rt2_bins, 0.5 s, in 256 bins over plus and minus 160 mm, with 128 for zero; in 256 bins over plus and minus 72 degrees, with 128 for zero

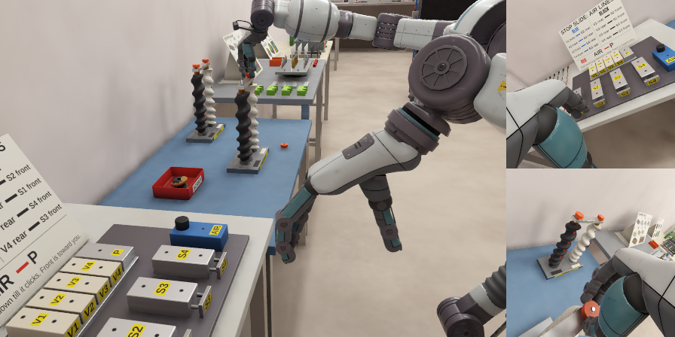R 684 -802 340, -1 -1 -100, 34 -94 1, 21, tips 15 36 152, 35 72 154, 12 82 157. L 543 346 329, 0 0 -100, -100 0 0, 119, tips 22 14 152, 30 -130 154, 6 -130 154. Base. Camera 649 850 664, 2 -92 -40, -100 0 -4

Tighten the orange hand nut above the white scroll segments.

0 128 128 134 128 128 128 188 128 122 127 128 136 128 128 133 127 128 128 128 128 128 128 0 128 128 128 128 128 128 128 128 128 128 128 128
